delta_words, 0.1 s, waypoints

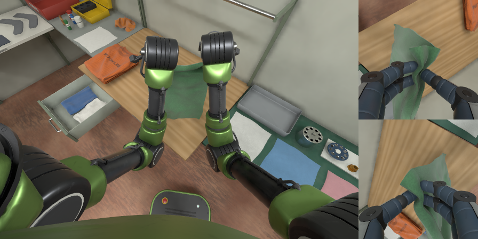R 116 441 503, 6 93 37, -13 38 -92, 2, tips 0 -9 143, 12 10 145, -12 10 145. L -85 441 476, -10 93 36, -26 -37 89, 4, tips 0 12 143, 12 -9 144, -12 -9 144. Base. Head 8 60. Camera 1697, 0 87 50, 100 0 0

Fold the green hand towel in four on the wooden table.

R down 13 tipnear 1 close 2t500513494i500490496m500491496 L down 13 tipaway 0 close 4t500486493i500509496m500509496 B500500500 E499500
